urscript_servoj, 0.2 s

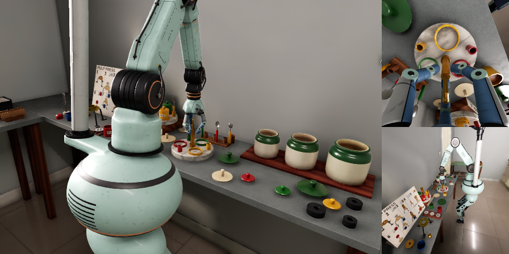R joints -11 26 124 -4 23 -97, 377 80 867, 0 0 -100, -36 93 0, 26, tips 0 -21 147, 18 10 146, -18 11 146. Torso joints 286. Base. Camera -565 -564 1322, 77 53 -36, 58 -82 2
servoj([-0.1982, 0.4622, 2.1614, -0.0611, 0.3929, -1.6889])
rq_move(208)
set_thumb([0.000, -0.021, 0.147])
set_index([0.018, 0.010, 0.146])
set_middle([-0.018, 0.011, 0.146])
set_torso([0.286])
set_base([0.000, 0.000, 0.0000])

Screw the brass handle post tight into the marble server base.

servoj([-0.1978, 0.4624, 2.1607, -0.0594, 0.3942, -2.1969])
set_index([0.018, 0.010, 0.147])
